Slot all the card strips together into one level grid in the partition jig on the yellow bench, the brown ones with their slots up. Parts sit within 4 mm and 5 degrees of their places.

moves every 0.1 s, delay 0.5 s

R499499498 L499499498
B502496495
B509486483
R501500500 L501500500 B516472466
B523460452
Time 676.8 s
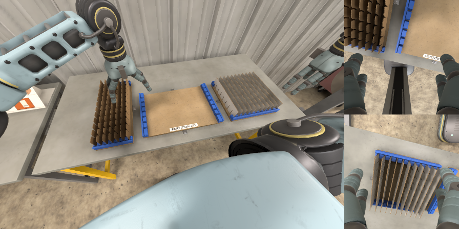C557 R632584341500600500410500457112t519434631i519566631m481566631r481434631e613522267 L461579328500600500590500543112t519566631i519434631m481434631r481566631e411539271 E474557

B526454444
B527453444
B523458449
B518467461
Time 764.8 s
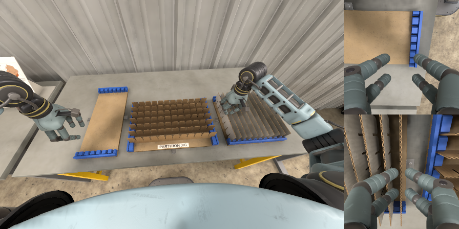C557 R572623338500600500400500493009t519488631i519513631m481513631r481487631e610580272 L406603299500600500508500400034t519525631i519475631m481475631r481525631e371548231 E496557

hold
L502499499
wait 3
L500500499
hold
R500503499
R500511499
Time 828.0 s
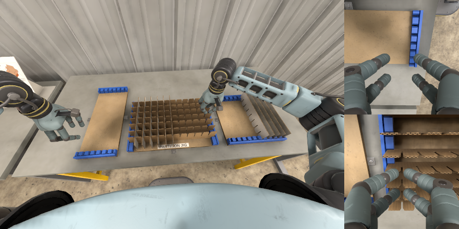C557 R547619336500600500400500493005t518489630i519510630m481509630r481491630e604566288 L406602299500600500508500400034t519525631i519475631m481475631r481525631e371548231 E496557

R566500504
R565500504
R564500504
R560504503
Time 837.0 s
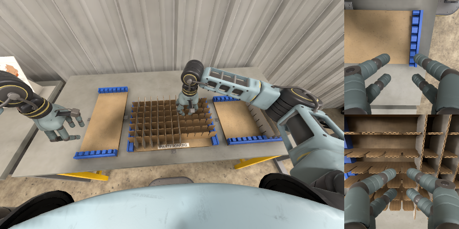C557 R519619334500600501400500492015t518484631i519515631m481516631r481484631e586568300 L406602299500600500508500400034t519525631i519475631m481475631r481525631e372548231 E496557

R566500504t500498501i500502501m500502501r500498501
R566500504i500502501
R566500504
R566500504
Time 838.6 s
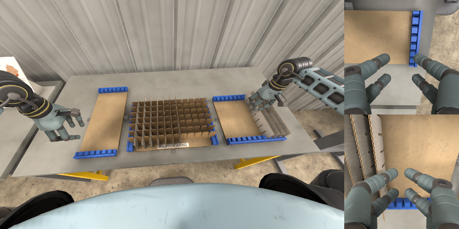C557 R610620340499600500400499493008t518487631i519512631m481513631r481488631e621557265 L406602299500600500508500400034t519525631i519475631m481475631r481525631e371548231 E496557

hold
hold
hold
R498499499
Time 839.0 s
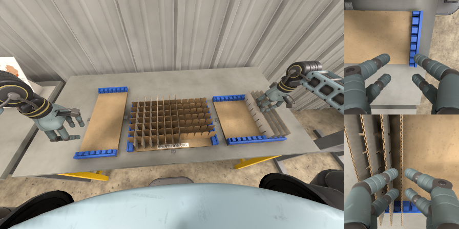C557 R619623341500600500400500493008t518487631i519512631m481513631r481488631e621557265 L406602299500600500508500400034t519525631i519475631m481475631r481525631e371548231 E496557

hold
R498499499
Re500496501
hold
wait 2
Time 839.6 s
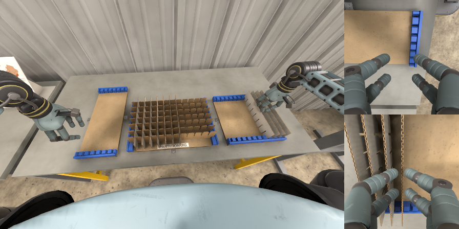C557 R619623341500600500400500493008t518487631i519512631m481513631r481488631e621557265 L406602299500600500508500400034t519525631i519475631m481475631r481525631e371548231 E496557

R499506499
R499513499
R499517499
R500516499t500506500i500495500m500495500r500504500
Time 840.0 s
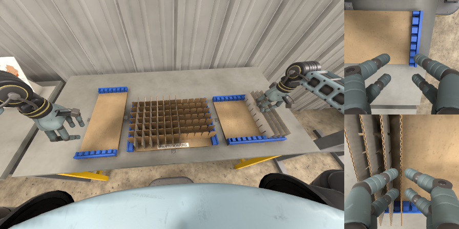C557 R619623341500600500400500493008t518487631i519512631m481513631r481488631e621556265 L406602299500600500508500400034t519525631i519475631m481475631r481525631e371548231 E496557

R501511499
R501506498t500506500i500495500m500495500r500505500
Rt500505500i500495500m500495500r500505500
Rt500501499i500500499m500499500r500505500
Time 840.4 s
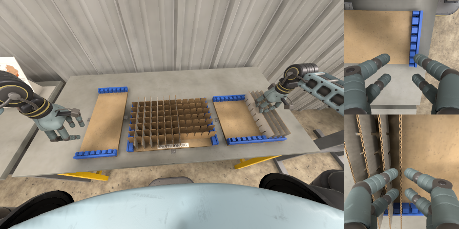C557 R619626341500600500400500493008t518487631i519512631m481513631r481488631e621557266 L406602299500600500508500400034t519525631i519475631m481475631r481525631e371548231 E496557

Rt500504498i500494497m500495498r500504498
Rt500509495i500486493m500487493r500511494
Rt500513493i500479489m500480489r500517490
R500499499t500513493r500518490
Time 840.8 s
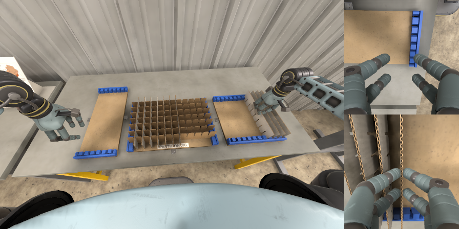C557 R619630341500600500400500493000t518492632i519509632m481509631r481491631e621558266 L406602299500600500508500400034t519525631i519475631m481475631r481525631e371548231 E496557

R500493499r500517491
R499484499t500512494
R497471499
R493461499
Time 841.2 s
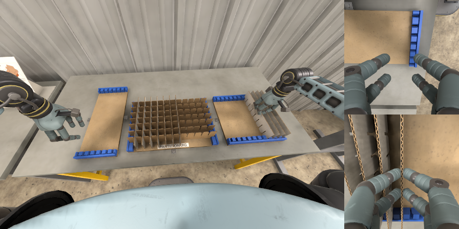C557 R619630341500600500400500493000t518493631i519508631m481507631r481493631e621558266 L406602299500600500508500400034t519525631i519475631m481475631r481525631e371548231 E496557

R481456498
R467458497
R453468495
R442479494
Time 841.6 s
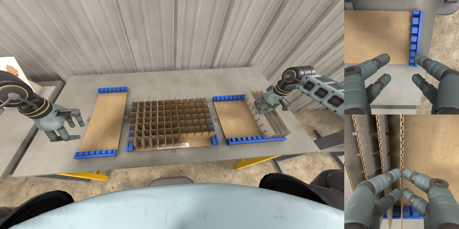C557 R619627341500600500400500493000t518494631i519507631m481507631r481493630e621557266 L406602299500600500508500400034t519525631i519475631m481475631r481525631e371548231 E496557

R436490494
R433496494
R432499494
R431500493
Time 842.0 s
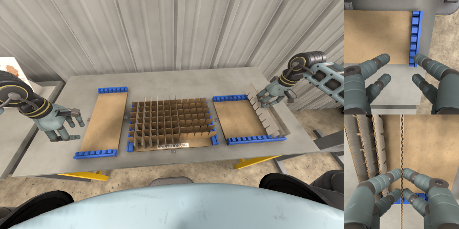C557 R611613341500600501400500493000t518494631i519507631m481507631r481493630e622555265 L406602299500600500508500400034t519525631i519475631m481475631r481525631e371548231 E496557

R432500493
R432500493e481507530
R433500493
R433500494
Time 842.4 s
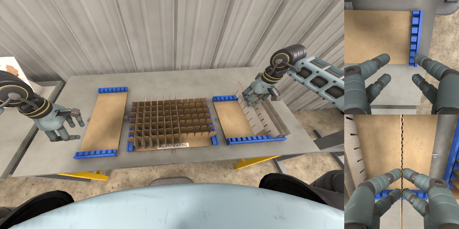C557 R590609339501600501400501493000t518494631i519507631m481507631r481493630e620555268 L406602299500600500508500400034t519525631i519475631m481475631r481525631e371548231 E496557

R433500494
R433499494
R434499493
R435499493
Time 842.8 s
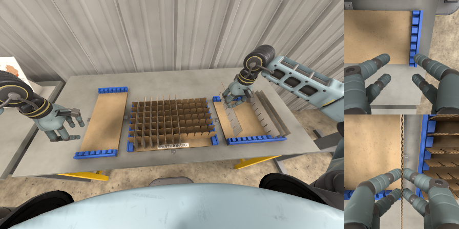C557 R566609337501600500400501493000t518494631i519507631m481507631r481493630e615558277 L406602299500600500508500400034t519525631i519475631m481475631r481525631e371548231 E496557

R439500494
R445501495
R458502495
R471503496
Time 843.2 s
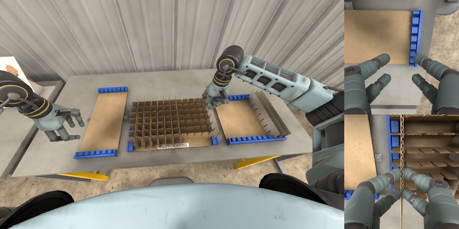C557 R543609336501600500400501493000t518494631i519507631m481507631r481493630e605561289 L406602299500600500508500400034t519525631i519475631m481475631r481525631e371548231 E496557

R485502498
hold
hold
hold
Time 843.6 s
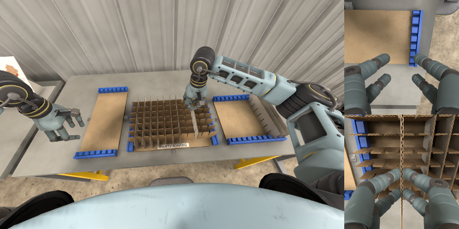C557 R522609334501600500400501493000t518494631i519507631m481507631r481493630e591564299 L406602299500600500508500400034t519525631i519475631m481475631r481525631e371548231 E496557

hold
hold
hold
R502500498
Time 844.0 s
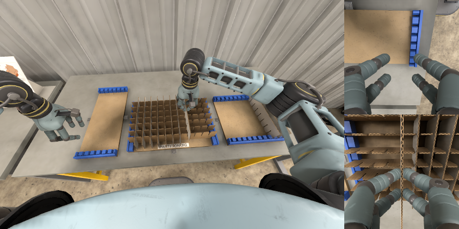C557 R516610334500600500400500493000t518494631i519507631m481507631r481493630e585565302 L406602299500600500508500400034t519525631i519475631m481475631r481525631e371548231 E496557

R503500498
Rt500511495r500517490
R502499499
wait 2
R501507500
R501516500
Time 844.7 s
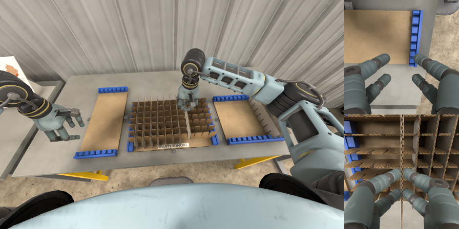C557 R516610334500600500400500493000t518494631i519507631m481507631r481493630e585565302 L406602299500600500508500400034t519525631i519475631m481475631r481525631e371548231 E496557

R501526500
R501531499
R502532499
R502531499
R501528499
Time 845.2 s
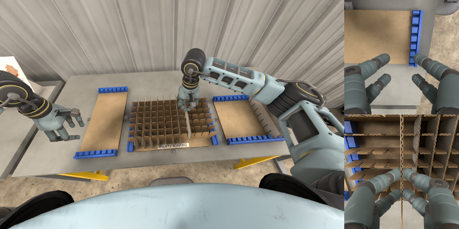C557 R517611334500600500400500493000t518494631i519507631m481507631r481493630e586565302 L406602299500600500508500400034t519525631i519475631m481475631r481525631e371548231 E496557

R501525499
R501520498
R502514498
R501508498
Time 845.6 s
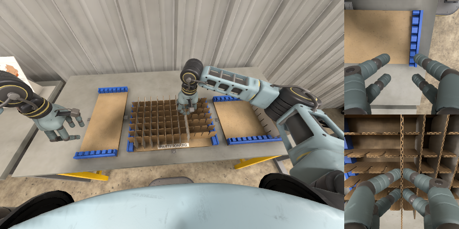C557 R517620334500600500400500493000t518494631i519507631m481507630r481493630e585569301 L406602299500600500508500400034t519525631i519475631m481475631r481525631e371548231 E496557

hold
hold
Rt500509497i500485493m500486493r500513494
R501501499t500503499i500495498m500495498r500505498
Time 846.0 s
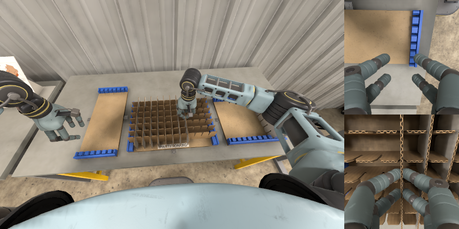C557 R517629334500600500400500493000t518494631i519507631m481507630r481493630e585572300 L406602299500600500508500400034t519525631i519475631m481475631r481525631e371548231 E496557

Rt500499500i500501500m500501500r500499500
Rt500497500i500503500m500503500r500497500
Rt500495500i500505500m500505500r500495500
Rt500492500i500507500m500508500r500492500
Rm500506500r500494500
R501498499t500496500
R501493499
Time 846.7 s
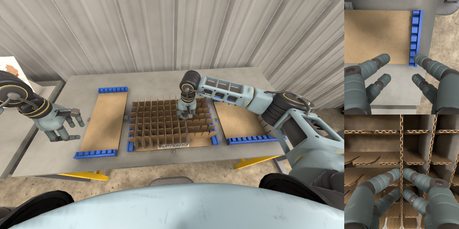C557 R517630334500600500400500493000t518492631i519508631m481508631r481492631e585572300 L406602299500600500508500400034t519525631i519475631m481475631r481525631e371548231 E496557

R502487499
R504478499e503488503
R510473499r500500501
R523474501
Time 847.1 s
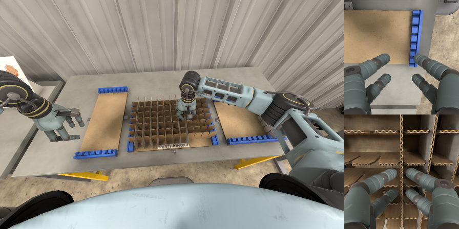C557 R517631334500600500400500493014t518485631i519515631m481515631r481485631e585573299 L406602299500600500508500400034t519525631i519475631m481475631r481525631e371548231 E496557

R538479502
R554488504
R564494504t500503500i500497500m500497500r500503500
R569499504t500504499i500494498m500495499r500506498
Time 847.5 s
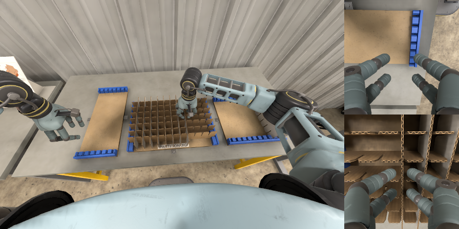C557 R517626334500600500400500493015t518484631i519516631m481516631r481484630e586571300 L406602299500600500508500400034t519525631i519475631m481475631r481525631e371548231 E496557

R570499504t500503500i500497500m500497500r500503500
R571500504t500504498i500494498m500495498r500507497
R571500504t500499500i500501500m500501500r500499500
R570500504t500499501i500501501m500501501
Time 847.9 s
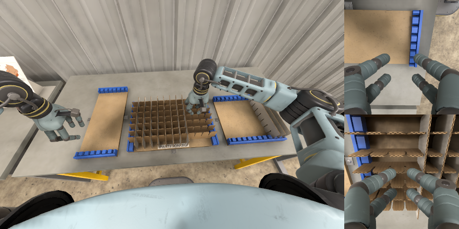C557 R531619335500600500400500493015t518484631i519516631m481516631r481484631e595566296 L406602299500600500508500400034t519525631i519475631m481475631r481525631e371548231 E496557

R570500505t500499501
R570499505
R571499505
R570499504r500500501
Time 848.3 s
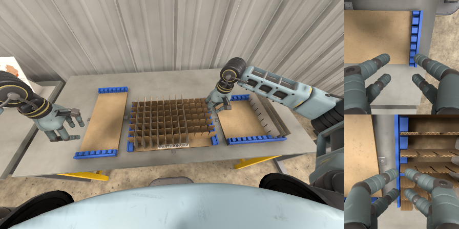C557 R555619337499600500400499493006t518489630i519511630m481511630r481490630e609563285 L406602299500600500508500400034t519525631i519475631m481475631r481525631e371548231 E496557

R570500504
R570500504
R569500504
R565504504
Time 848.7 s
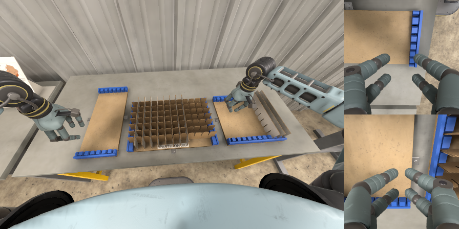C557 R579619339499600500400499493009t518487631i519513631m481513631r481488630e617559273 L406602299500600500508500400034t519525631i519475631m481475631r481525631e371548231 E496557

R559508504
R546511503
R532510502
R516507501
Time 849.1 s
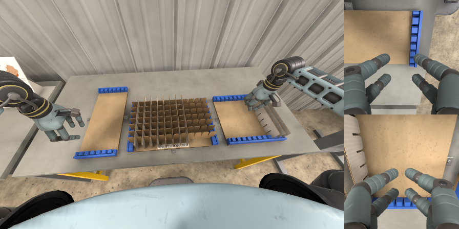C557 R604619340499600500400499493009t518488631i519513631m481513631r481487631e621557266 L406602299500600500508500400034t519525631i519475631m481475631r481525631e371548231 E496557

R506503500
hold
hold
hold
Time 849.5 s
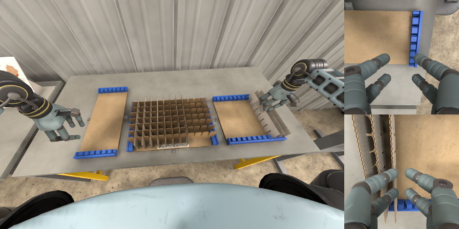C557 R623622341499600500400499493009t518488631i519513631m481513631r481488631e621556265 L406602299500600500508500400034t519525631i519475631m481475631r481525631e371548231 E496557

hold
R499499499
R498499499
hold
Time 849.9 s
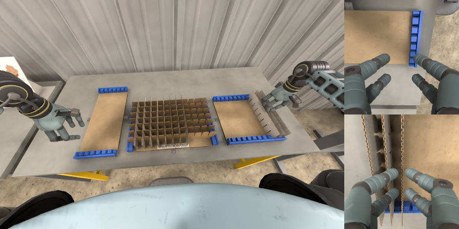C557 R626623342500600500400500493009t518488631i519513631m481513631r481488631e621557266 L406602299500600500508500400034t519525631i519475631m481475631r481525631e371548231 E496557

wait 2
R499507499
R499514499
R499518499
R500516499t500505500i500495500m500495500r500506500
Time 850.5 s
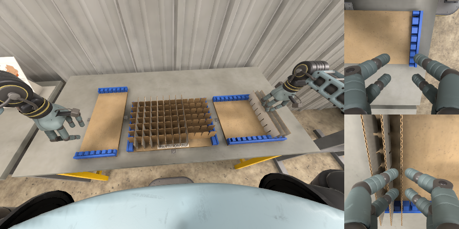C557 R626623342500600500400500493009t518488631i519513631m481513631r481488631e621557266 L406602299500600500508500400034t519525631i519475631m481475631r481525631e371548231 E496557

R500511499
Rt500505500i500494500m500495500r500506500
R500502499t500505500i500494500m500495500r500505500
Rt500502499i500496498m500496498r500505498
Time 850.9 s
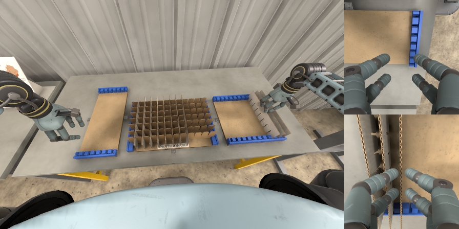C557 R626626342500600500400500493009t518488631i519513631m481513631r481488631e621558266 L406602299500600500508500400034t519525631i519475631m481475631r481525631e371548231 E496557

Rt500507496i500489494m500489494r500512494
Rt500511493i500482489m500482490r500518489
Rt500512494i500481489m500481490r500519489
R500498499t500511495m500482491
